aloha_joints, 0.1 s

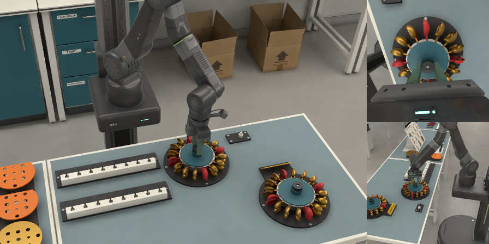R joints -33 37 97 0 46 120, 470 188 68, 0 0 -100, 100 6 0, 33. Torso joints 484. Base. Camera 1700 -256 1313, -72 23 -65, 27 96 3
[-0.574, 0.650, 1.687, -0.001, 0.804, 2.087, 0.30, 0.484, 0.000, 0.000, 0.000]

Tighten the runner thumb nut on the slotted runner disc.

[-0.574, 0.650, 1.686, -0.001, 0.807, 2.111, 0.54, 0.484, 0.000, 0.000, 0.000]
